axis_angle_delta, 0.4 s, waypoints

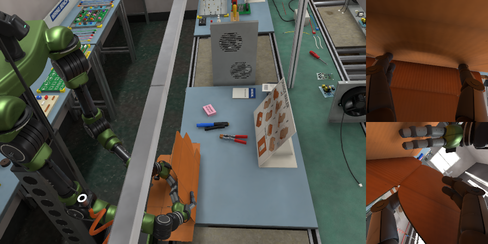R 545 -59 121, 3 100 -9, -75 8 65, 60, tips 0 -39 146, 12 38 147, -12 38 147. L 513 73 19, 77 -4 -63, 1 100 -5, 126, tips 0 75 146, 12 -74 146, -12 -73 147. Base. Camera 751 -873 1342, -14 71 -69, 99 10 -11

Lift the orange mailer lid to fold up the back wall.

right position: 9.1 -0.4 -1.0; rotation: 0.12 0.99 -0.01 26.6; gripper: 6.0; thumb: 0.0 -0.1 0.0; index: 0.0 0.0 0.0; middle: 0.0 -0.1 0.0
left position: 0.0 0.1 -0.9; rotation: -0.74 0.65 -0.17 1.2; gripper: 11.7; thumb: 0.0 -0.8 0.2; index: 0.0 0.8 0.2; middle: 0.0 0.0 0.0
base: 0.0 0.0 0.0
